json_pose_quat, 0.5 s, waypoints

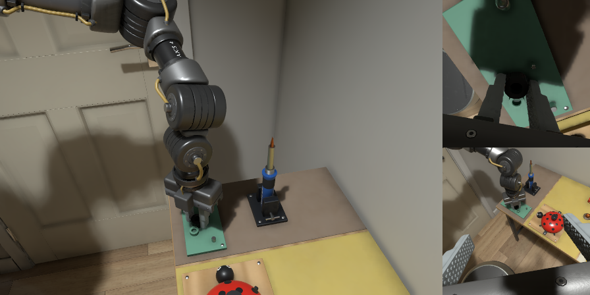R 396 -16 500, 24 73 -64, 96 -26 6, 110. L 484 320 17, 0 0 -100, 98 -20 0, 27. Camera 682 -83 586, -24 73 -64, 96 29 -3
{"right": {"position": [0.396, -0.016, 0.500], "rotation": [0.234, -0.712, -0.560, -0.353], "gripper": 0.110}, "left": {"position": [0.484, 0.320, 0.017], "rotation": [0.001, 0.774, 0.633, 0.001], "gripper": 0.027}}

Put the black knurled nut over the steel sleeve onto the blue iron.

{"left": {"position": [0.498, 0.329, 0.183], "rotation": [0.000, 0.766, 0.643, 0.000], "gripper": 0.000}}
